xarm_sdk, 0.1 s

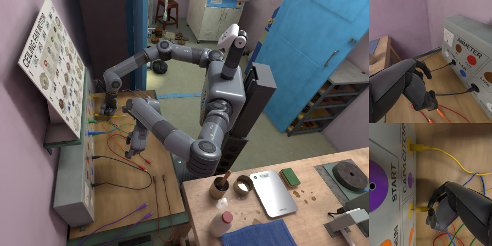R 659 73 54, 26 78 -57, -11 -56 -82, 0, tips 16 36 107, 24 51 109, 6 44 66, -13 41 60. L 439 327 171, 47 -5 -88, 31 -92 22, 18, tips 17 -22 108, 26 -70 109, 6 -44 75, -13 -40 67. Base. Camera 258 825 951, -5 -67 -74, -98 -9 16
right.set_servo_cartesian([659.3, 72.6, 53.9, -125.0, -3.4, -16.0])
right.set_gripper_position(0)
right.move_thumb(16.2, 35.7, 107.2)
right.move_index(24.3, 51.0, 108.6)
right.move_middle(5.6, 44.1, 66.4)
right.move_ring(-13.4, 41.4, 59.6)
left.set_servo_cartesian([438.7, 326.9, 171.4, 166.0, -24.9, 24.7])
left.set_gripper_position(160)
left.move_thumb(17.1, -22.5, 107.5)
left.move_index(26.1, -70.0, 109.4)
left.move_middle(5.6, -43.9, 74.7)
left.move_ring(-13.1, -40.1, 66.8)
base.move(0.0, 0.0, 0.0)

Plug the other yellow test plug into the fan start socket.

right.set_servo_cartesian([661.1, 71.2, 59.7, -125.0, -3.5, -16.1])
right.move_thumb(17.8, 39.9, 105.2)
right.move_index(24.3, 47.1, 106.4)
right.move_middle(5.6, 44.1, 66.3)
right.move_ring(-13.3, 41.4, 59.5)
left.set_servo_cartesian([438.9, 327.1, 171.1, 165.9, -24.9, 24.7])
left.set_gripper_position(161)
left.move_thumb(17.2, -22.2, 107.5)
left.move_index(26.3, -70.1, 109.4)
left.move_middle(5.6, -44.0, 74.6)
left.move_ring(-13.5, -40.1, 66.9)
